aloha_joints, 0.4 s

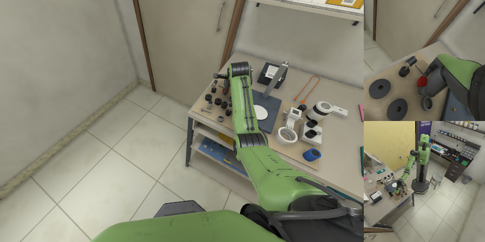R joints 39 14 76 -79 15, 674 -300 36, 1 -3 -100, 94 -35 2, 17, tips 15 24 124, 15 68 125, 6 44 64, -10 42 56. Torso joints 670. Base. Camera 122 -8 574, 57 -6 -82, -11 -99 0
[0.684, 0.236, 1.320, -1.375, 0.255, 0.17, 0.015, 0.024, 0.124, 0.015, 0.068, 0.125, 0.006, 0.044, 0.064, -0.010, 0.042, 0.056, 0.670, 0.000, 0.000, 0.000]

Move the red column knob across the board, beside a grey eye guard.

[0.681, 0.235, 1.313, -1.366, 0.257, 0.01, 0.016, 0.035, 0.122, 0.017, 0.057, 0.123, 0.006, 0.044, 0.063, -0.010, 0.042, 0.056, 0.670, 0.000, 0.000, 0.000]
